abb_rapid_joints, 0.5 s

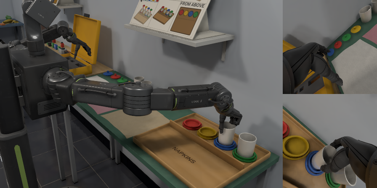R joints 102 68 -111 58 109 -48 -17, 584 -561 83, 0 0 -100, 100 1 0, 54, tips 13 7 105, 20 74 105, 5 74 105, -8 34 48, -18 34 43. L joints 134 98 -112 124 81 -79 27, 415 403 182, 0 0 -100, -100 0 0, 81, tips 13 10 103, 18 -89 104, 3 -90 105, -11 -90 102, -24 -88 86. Torso joints 608. Base. Camera -225 -1116 645, 53 74 -41, 81 -58 0
T_ROB_R: MoveAbsJ [102.0,68.5,-111.1,57.7,109.2,-47.9,-16.8], vmax, fine, tool0;
T_ROB_R: g_MoveTo 54.2;
T_ROB_R: Set_thumb [12.5,7.3,104.7];
T_ROB_R: Set_index [19.7,73.9,105.5];
T_ROB_R: Set_middle [5.2,74.3,105.3];
T_ROB_R: Set_ring [-8.0,34.0,47.8];
T_ROB_R: Set_little [-17.9,34.2,43.2];
T_ROB_L: MoveAbsJ [134.1,98.2,-111.6,123.7,81.0,-78.5,26.6], vmax, fine, tool0;
T_ROB_L: g_MoveTo 80.6;
T_ROB_L: Set_thumb [12.6,10.4,103.3];
T_ROB_L: Set_index [17.7,-89.1,104.2];
T_ROB_L: Set_middle [3.4,-89.5,105.2];
T_ROB_L: Set_ring [-10.5,-90.1,102.1];
T_ROB_L: Set_little [-23.7,-87.9,85.7];
Set_torso [608.2];
Set_base [0.0,0.0,0.0];

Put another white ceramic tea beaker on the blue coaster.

T_ROB_R: MoveAbsJ [100.8,68.3,-110.8,57.4,109.7,-47.1,-17.3], vmax, fine, tool0;
T_ROB_R: g_MoveTo 59.8;
T_ROB_R: Set_thumb [12.4,3.8,104.7];
T_ROB_R: Set_index [19.9,77.0,105.9];
T_ROB_R: Set_middle [5.2,77.5,105.9];
T_ROB_R: Set_ring [-8.0,33.5,47.3];
T_ROB_R: Set_little [-17.5,33.7,43.5];
Set_base [0.0,-0.1,0.0];
